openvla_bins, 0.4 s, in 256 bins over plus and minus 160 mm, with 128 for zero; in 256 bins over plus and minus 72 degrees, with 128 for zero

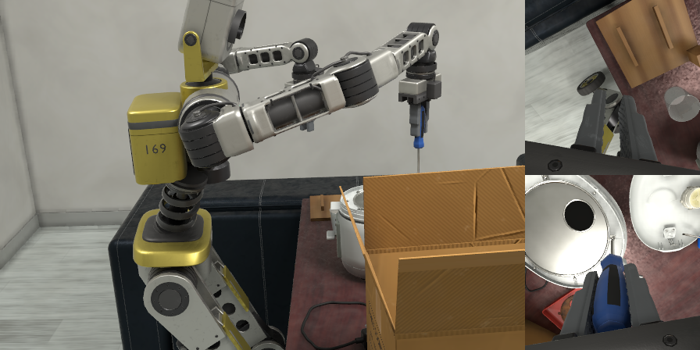R 355 -105 1720, 4 94 34, 64 -29 71, 24. L 123 -134 2088, 6 94 33, 71 19 -67, 15. Base. Camera 817, -7 -94 -33

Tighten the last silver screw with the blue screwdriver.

128 129 127 125 47 99 0 128 128 128 128 128 128 34 128 128 128
